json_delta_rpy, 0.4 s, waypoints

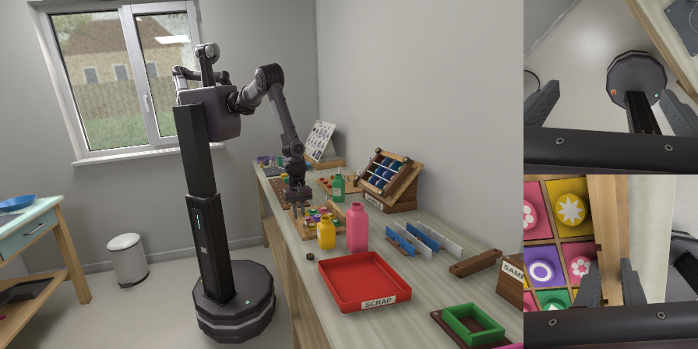R -73 -565 47, 0 0 -100, -71 71 0, 19. L 443 255 406, 0 0 -100, 0 -100 0, 110. Base. Camera -939 -1085 552, 74 60 -30, 60 -79 -10

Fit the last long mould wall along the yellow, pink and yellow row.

{"right": {"position": {"x": 0.4, "y": 0.5, "z": -0.6}, "rotation": {"roll": -0.2, "pitch": 0.3, "yaw": 0.5}, "grip": 0.32}, "left": {"position": {"x": -0.4, "y": 0.2, "z": 0.1}, "rotation": {"roll": -0.1, "pitch": -0.1, "yaw": 0.0}}, "base": {"forward": -0.1, "left": 0.0, "turn_left": 0.0}}
